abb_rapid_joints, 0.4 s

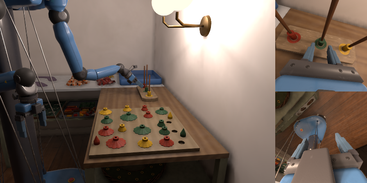R joints 5 -38 143 0 -105 0, 201 -227 891, 0 0 -100, -8 -100 0, 94. L joints 53 9 88 27 -54 144, 488 614 882, 70 31 -64, 41 -91 0, 43. Torso joints 713. Base. Camera 794 -830 1276, -22 93 -29, 97 23 1
T_ROB_R: MoveAbsJ [5.1,-37.9,142.9,-0.2,-105.1,-0.3], vmax, fine, tool0;
T_ROB_R: g_MoveTo 94.0;
T_ROB_L: MoveAbsJ [52.6,9.4,87.5,27.1,-54.0,144.0], vmax, fine, tool0;
T_ROB_L: g_MoveTo 42.5;
Set_torso [712.7];
Set_base [0.0,0.0,0.0];

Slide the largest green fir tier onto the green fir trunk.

T_ROB_R: MoveAbsJ [5.2,-38.0,142.9,-0.2,-105.1,-0.4], vmax, fine, tool0;
T_ROB_L: MoveAbsJ [50.4,14.6,76.8,27.5,-48.1,143.2], vmax, fine, tool0;
Set_base [0.0,-0.2,0.0];
